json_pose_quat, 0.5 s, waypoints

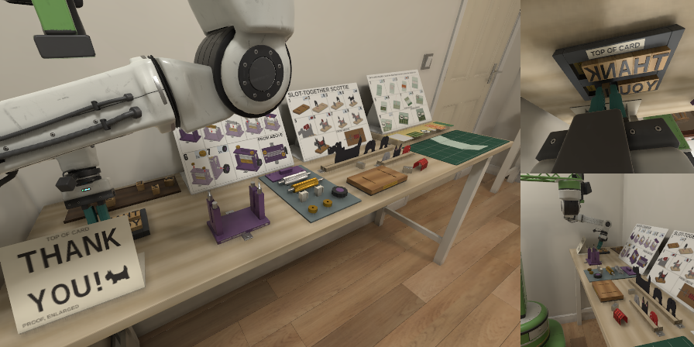R 610 276 37, -35 2 -94, -7 -100 0, 13. Base. Camera 9 172 414, 76 -46 -46, -54 -84 -4
{"arm": {"position": [0.610, 0.276, 0.037], "rotation": [0.006, -0.983, 0.033, 0.180], "gripper": 0.013}, "base": [0.000, 0.000, 0.000]}

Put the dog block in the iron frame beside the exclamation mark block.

{"arm": {"position": [0.611, 0.275, 0.057], "rotation": [0.007, -0.983, 0.037, 0.179], "gripper": 0.040}}
